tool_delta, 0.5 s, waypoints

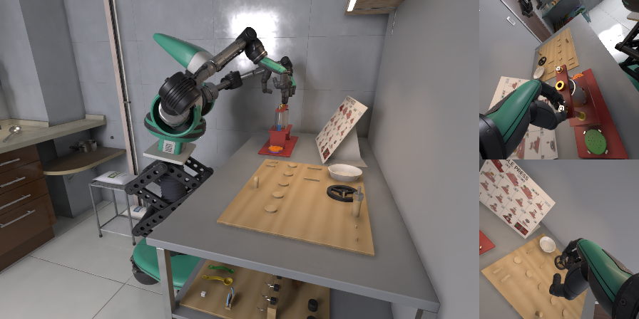R 137 120 1018, 6 100 0, 100 -6 -5, 17, tips 17 24 106, 17 70 108, 6 43 74, -10 40 66, -21 39 59. L 245 211 1488, 1 100 0, 4 0 100, 8, tips 16 -35 124, 23 -59 125, 6 -58 124, -10 -42 57, -22 -41 51. Base. Camera 447, 0 35 94, 100 0 0

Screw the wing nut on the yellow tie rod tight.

R500500500500500500501t500500500i500499500m500500500l500500500 L500498480499501441510t500506500i499494500m500494501r500501503l500501502 B500500500
